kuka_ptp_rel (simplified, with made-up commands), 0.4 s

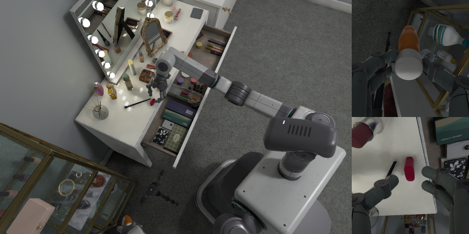R joints 89 -4 -29 43 -134 97 18, 768 51 819, 2 36 -93, -99 -14 -8, 33, tips 0 -26 145, 12 24 146, -12 24 146. L joints 114 123 -111 122 -115 61 46, 384 571 672, 26 20 -94, 72 61 33, 28, tips 0 22 145, 12 -23 146, -12 -23 146. Torso joints 94. Camera 346 321 1727, 26 -28 -92, -69 -72 2

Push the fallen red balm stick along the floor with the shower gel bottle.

R: PTP_REL {A1 -0.03, A2 0.08, A3 0.00, A4 0.28, A5 0.03, A6 0.12, A7 0.11}
R: GRIP(32.7)
L: PTP_REL {A1 -1.95, A2 -10.24, A3 -11.40, A4 -10.67, A5 0.35, A6 -9.25, A7 -4.24}
L: GRIP(13.2)
